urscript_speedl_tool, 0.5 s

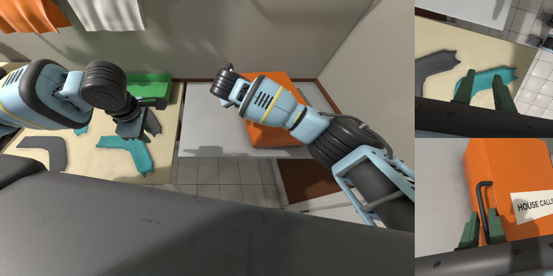R 145 402 449, 46 72 52, 82 -57 7, 16. L -198 381 258, 0 99 12, 2 12 -99, 30. Base. Head 9 57. Camera 1299, 0 84 54, 100 0 0

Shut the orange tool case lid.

speedl(in_tool([0.000, 0.000, -0.029, 0.00, 0.00, 0.00]), a=5) # right
rq_move(218) # right
speedl(in_tool([0.000, 0.000, 0.000, 0.00, 0.00, 0.00]), a=5) # left
rq_move(184) # left
set_base([0.000, 0.000, 0.000])
set_head([0.00, 0.00])
